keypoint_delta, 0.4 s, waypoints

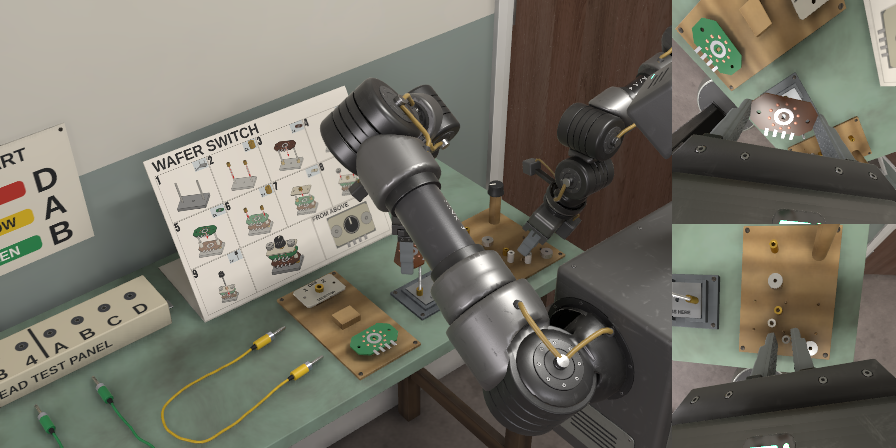R 294 1072 1342, -33 91 26, 62 0 79, 20. L 72 1002 1253, 0 100 0, 17 0 98, 83. Base. Camera 1120, -3 60 80, 100 6 0

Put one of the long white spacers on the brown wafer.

R500499501 L539521522558500459440500538 B500500500
